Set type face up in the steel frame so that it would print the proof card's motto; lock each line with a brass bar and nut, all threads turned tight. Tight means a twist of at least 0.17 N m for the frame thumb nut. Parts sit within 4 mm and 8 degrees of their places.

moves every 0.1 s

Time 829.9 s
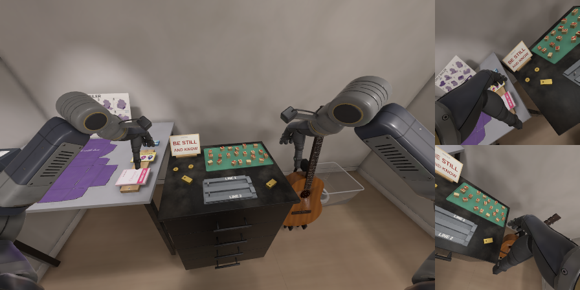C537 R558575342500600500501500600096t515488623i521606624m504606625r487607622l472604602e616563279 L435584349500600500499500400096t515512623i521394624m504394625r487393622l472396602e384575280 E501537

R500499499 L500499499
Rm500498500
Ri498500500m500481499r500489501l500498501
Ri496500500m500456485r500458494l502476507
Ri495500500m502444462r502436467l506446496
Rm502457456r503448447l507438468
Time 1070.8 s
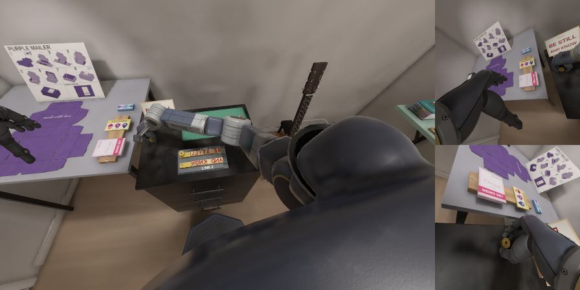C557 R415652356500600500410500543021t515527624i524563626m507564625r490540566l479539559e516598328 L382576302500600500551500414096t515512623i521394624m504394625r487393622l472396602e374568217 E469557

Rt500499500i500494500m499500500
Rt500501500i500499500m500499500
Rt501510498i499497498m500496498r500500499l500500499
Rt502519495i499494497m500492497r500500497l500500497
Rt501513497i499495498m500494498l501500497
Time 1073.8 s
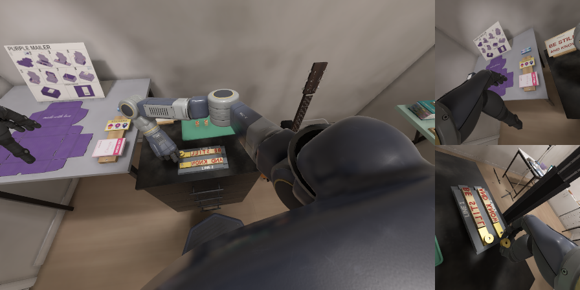C557 R453637324500600500575500434016t515529624i524559625m505561625r490543556l478542551e505576334 L382576302500600500551500414096t515512623i521394624m504394625r487393622l472396602e374568217 E469557

R517502487500467500500e495470504
R515503488500471500500e494481501
R512504491499479499500e497487500
R508504494499487500500e494489499
R504503497500493500500
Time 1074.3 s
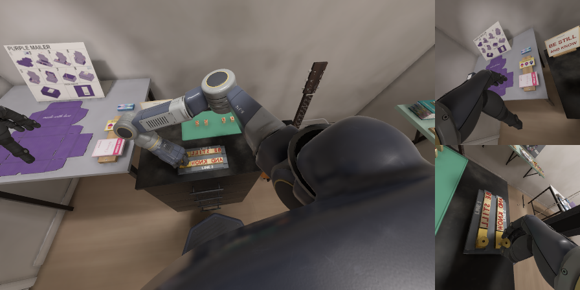C557 R460639319500600500597500475016t515529624i524559625m505561625r490543556l478542551e503564335 L382575302500600500551500414096t515512623i521394624m504394625r487393622l472396602e374568217 E469557

R502502499500497500500
hold
hold
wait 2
Rt502520493m500491496
hold
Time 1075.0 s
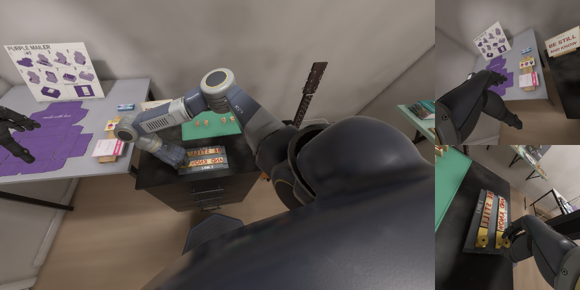C557 R460639319500600500598500478016t515529624i524559625m505561625r490543556l478542551e502564335 L382575302500600500551500414096t515512623i521394624m504394625r487393622l472396602e374568217 E469557

hold
hold
Re503511500
Re505518500
hold
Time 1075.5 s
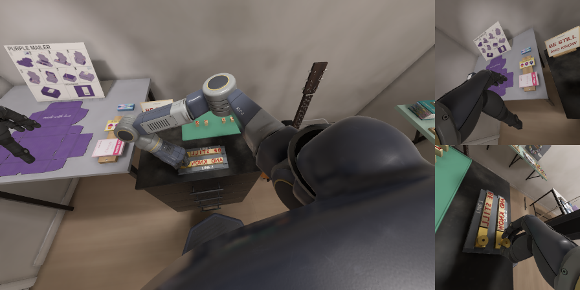C557 R460639319500600500598500478016t515529624i524559625m505561625r490543556l478542551e504568335 L382576302500600500551500414096t515512623i521394624m504394625r487393622l472396602e374568217 E469557

hold
hold
R503500501
R504501502
R503502502e498494500
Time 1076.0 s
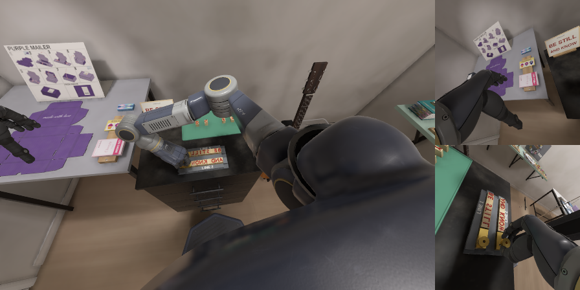C557 R461640320500600500598500478016t515530624i524559625m505561625r490543556l478542551e504569335 L382575302500600500551500414096t515512623i521394624m504394625r487393622l472396602e374568217 E469557

R502502500e496494499
R501502499e497497499
R501503499
R501503500
R502503500
